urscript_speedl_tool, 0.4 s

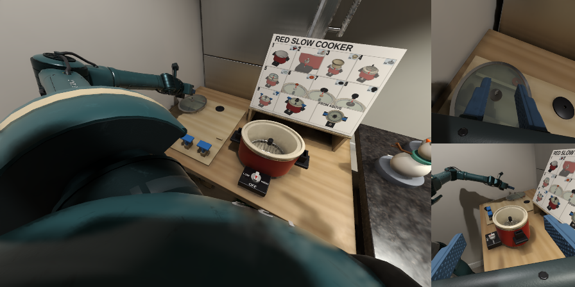R 485 163 108, -75 18 64, 65 0 76, 110. L -139 391 720, 27 57 78, 95 0 -32, 35. Base. Head 50 49. Camera 504, 0 75 66, 100 0 0

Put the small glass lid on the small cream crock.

speedl(in_tool([0.000, 0.000, 0.000, 0.00, 0.00, 0.00]), a=5) # right
rq_move(0) # right
speedl(in_tool([-0.038, -0.008, 0.085, 0.00, 0.00, 0.00]), a=5) # left
rq_move(174) # left
set_base([0.000, 0.000, 0.000])
set_head([0.00, 0.00])
